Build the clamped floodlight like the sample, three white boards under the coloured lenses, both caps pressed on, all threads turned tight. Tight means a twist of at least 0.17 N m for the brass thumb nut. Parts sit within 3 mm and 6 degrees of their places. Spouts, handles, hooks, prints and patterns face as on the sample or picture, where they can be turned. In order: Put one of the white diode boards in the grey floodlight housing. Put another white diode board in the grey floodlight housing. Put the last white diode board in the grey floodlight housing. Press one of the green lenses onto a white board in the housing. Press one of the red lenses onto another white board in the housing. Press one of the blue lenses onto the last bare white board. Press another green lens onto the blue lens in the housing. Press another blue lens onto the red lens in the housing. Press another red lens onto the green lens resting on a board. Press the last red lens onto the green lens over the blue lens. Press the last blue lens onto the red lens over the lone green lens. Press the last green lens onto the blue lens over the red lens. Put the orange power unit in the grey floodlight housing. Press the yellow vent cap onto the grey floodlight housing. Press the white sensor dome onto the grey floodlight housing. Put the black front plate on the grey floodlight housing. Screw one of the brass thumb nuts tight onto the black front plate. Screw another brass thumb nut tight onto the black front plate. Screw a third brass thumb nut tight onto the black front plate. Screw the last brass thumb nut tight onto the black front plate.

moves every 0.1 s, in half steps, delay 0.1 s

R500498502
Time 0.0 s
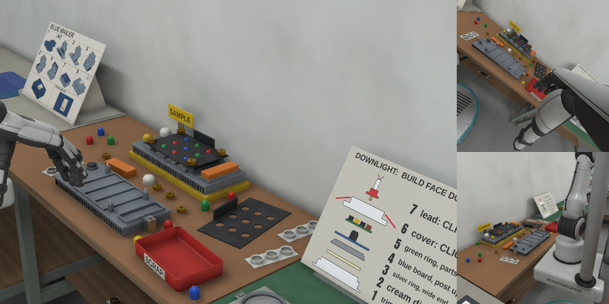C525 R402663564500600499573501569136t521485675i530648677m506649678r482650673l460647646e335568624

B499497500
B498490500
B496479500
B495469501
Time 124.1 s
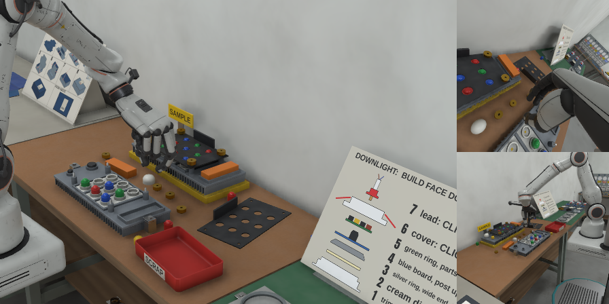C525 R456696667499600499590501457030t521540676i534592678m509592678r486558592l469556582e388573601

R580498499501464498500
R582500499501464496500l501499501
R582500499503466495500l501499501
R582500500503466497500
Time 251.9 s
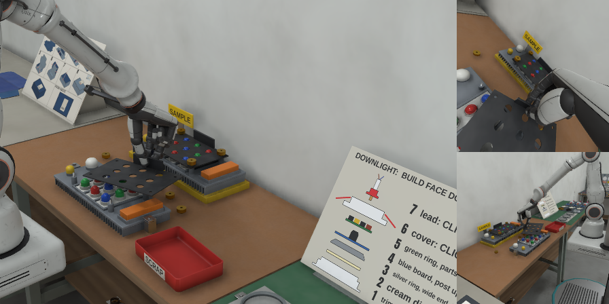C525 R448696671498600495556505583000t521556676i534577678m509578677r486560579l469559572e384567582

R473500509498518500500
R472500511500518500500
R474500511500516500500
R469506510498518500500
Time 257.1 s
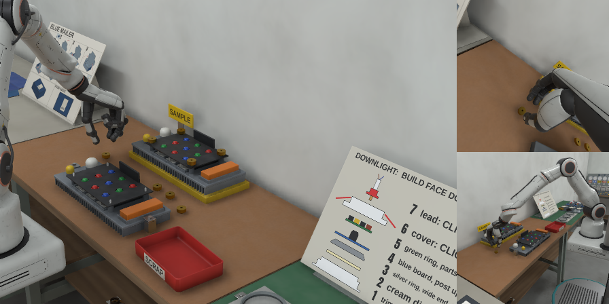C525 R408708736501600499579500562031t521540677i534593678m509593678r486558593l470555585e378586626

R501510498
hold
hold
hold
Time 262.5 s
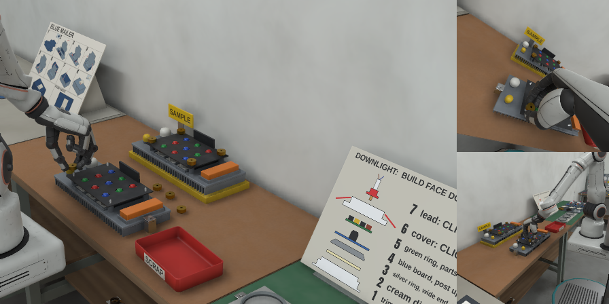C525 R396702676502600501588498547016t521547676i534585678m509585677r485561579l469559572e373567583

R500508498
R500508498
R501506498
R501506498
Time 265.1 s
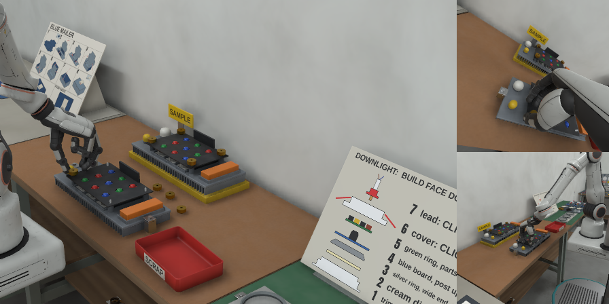C525 R398706683500600500588500547025t521541677i534588678m509588678r485561580l469559572e373568591

R468496479t500502499r501499502l500499502
R510498473t500498501i500501500m500501500r500500505l502496504
R531500457m499497499r499500505
R532500445m499495498r499500504l502498503
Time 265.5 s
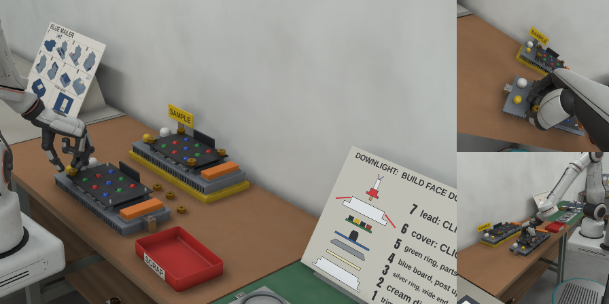C525 R393706680501600501588499547022t521547676i534588678m510593679r487560582l468558574e372568588

R519498458m499494498r499499502l501500502
R508500473i499497499m500498499
R500500482i499495499r500499501l500501501
R498500484i499493499m500501501r500499501l500501501
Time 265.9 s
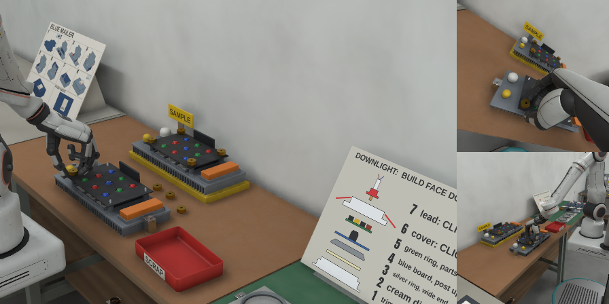C525 R397706672500600501588500547024t521544677i535593679m509588677r485560586l470556577e373566581

R498500484i499492499r500499501l500501501
R503500489i498491498
R526502512i498491498r500499500
R542502535500500500500i499493498
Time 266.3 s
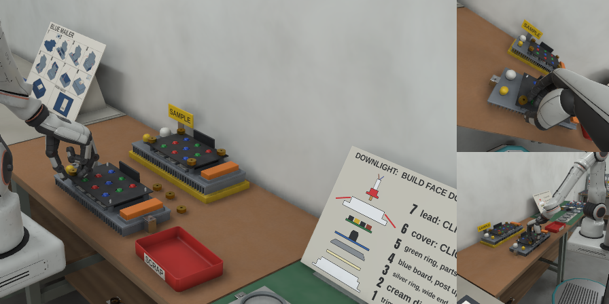C525 R398706669500600500589500546023t521544677i534590679m509589678r486559587l469557578e373566579

R520500530i500500499r500499501l501500501
R487500514i501503501r500499502l501500502
R472498511i501504501
R474498519i501503501
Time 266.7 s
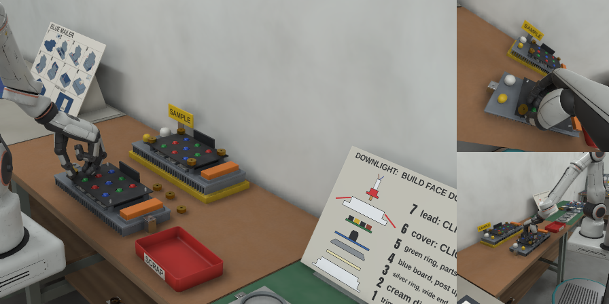C525 R401706674500600500589500546021t518545676i533586677m509588678r486558588l469557579e373567584

R484498527500502500500t504500500r500500501
R494498532t505502500i500501500
R506498534
R513500528t504505499
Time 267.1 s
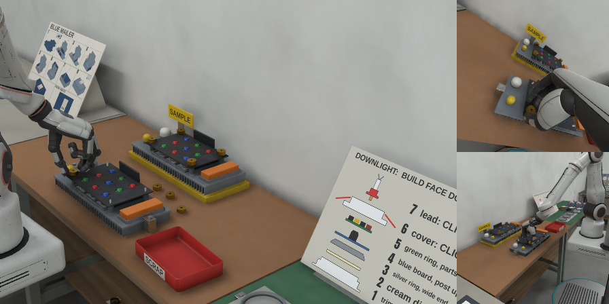C525 R397706679500600500589500546027t520540677i534589678m509588678r486558589l470557580e372568589

R503498512t502506498
R485496497t500505498
R473496492t498502500l500499501
R471498493t498499501r500500502l500499502
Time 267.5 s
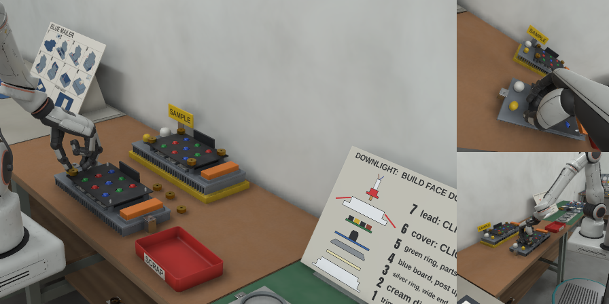C525 R397706683500600500589500545021t524546676i534589678m509588678r486558589l470557580e372568592

R473498492t498498501r500500503l500500502
R479498491m500501500r500500503l501500503
R501500485r500500502
R521500474
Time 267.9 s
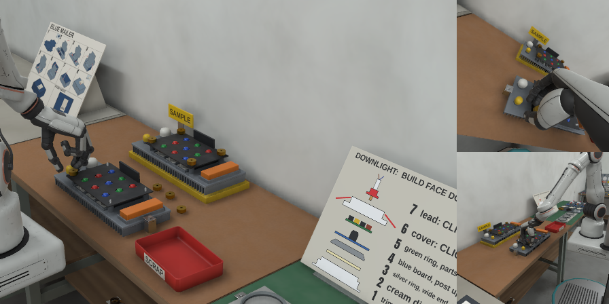C525 R391706682501600500589499546024t522545677i534589678m509591679r486558592l469556583e371568590

R533500457m500496498
R529500443m500494498
R518498446500502500500m500494498
R510500458m500499500
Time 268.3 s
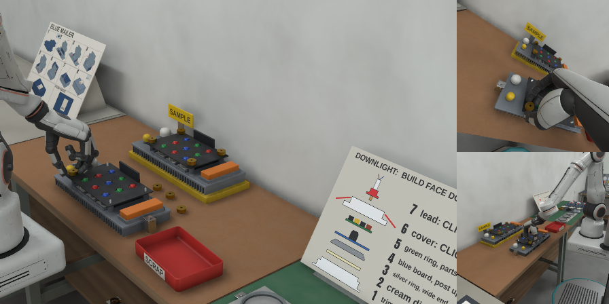C525 R396706674500600500589500546025t522544677i535592679m509589678r486558593l470556584e373567584

R527502493i498493499m500501500
R544502528i499493499
R522500530i500498500
R487500514i500501500r500500501
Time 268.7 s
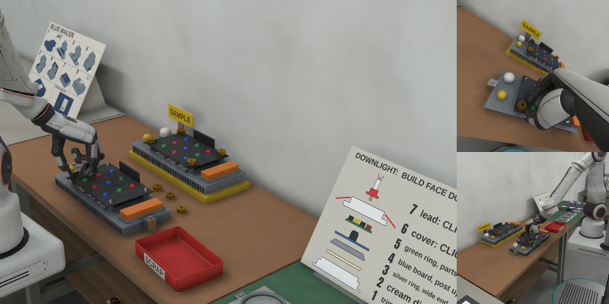C525 R402706673500600500589500545022t521544677i533588678m509589677r486558593l470556584e373567583

R472498511
R474498519502502500500t503500500i500501500
R484498527t504501500
R495498530
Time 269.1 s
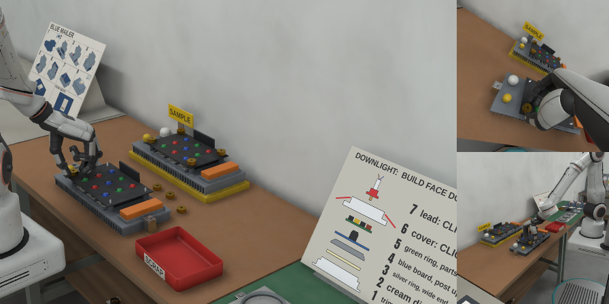C525 R398706676500600500589500545025t519542677i533589678m509589677r486557594l470556584e373567587

R508498531t504503499
R511498526t503505499
R480498509
R448496490t500505499
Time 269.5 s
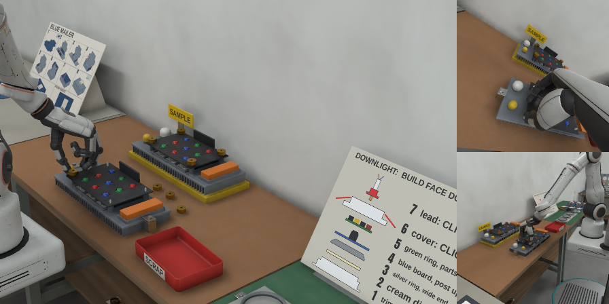C525 R398706683500600500590500544025t523542677i534589678m509589677r486557594l470556584e373568592

R468496479t498500500
R510498473
R532500455
R529500443t499499500m499495499
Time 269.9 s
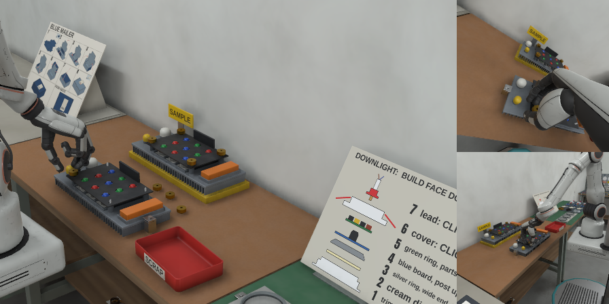C525 R393706680501600501589499545024t522545676i534589678m510593679r486557594l470556584e371568589

R518500455m499495499
R508500473
R502500481498502500500m500501500
R500500482i499494498m500501500
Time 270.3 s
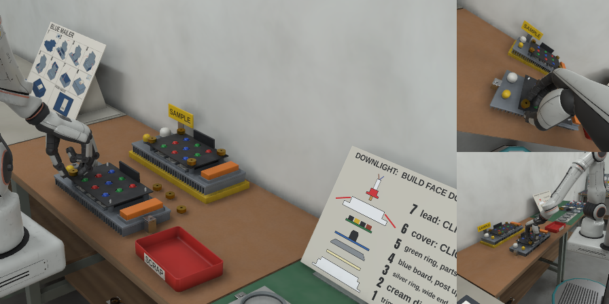C525 R397706672500600501589500545025t522544676i535593679m509588678r486557594l470556584e373566582

R498500482i499492498
R503500487i499492498
R526500512i499491498
R543502535500500500500i499493498
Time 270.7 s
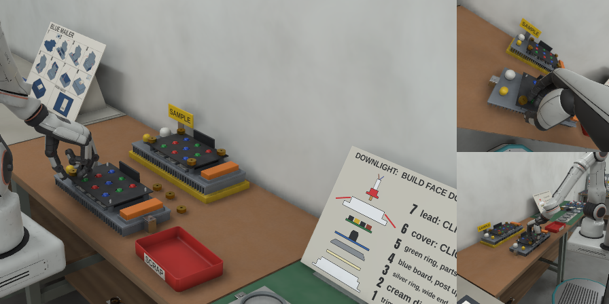C525 R397706669500600500590500544024t522544676i534591678m509589678r486557594l470556584e373566580

R522502530i500499499
R486500512i500503501
R472496511i500504501
R476498518i500503501
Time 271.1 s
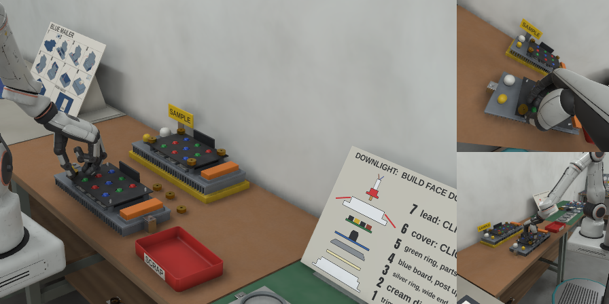C525 R401706674500600500590500544022t519544676i533586677m509589678r486557594l470556584e373567585

R484500527t504500500
R495500532t505502500
R508498533t505503500
R510498524500502500500t503505500
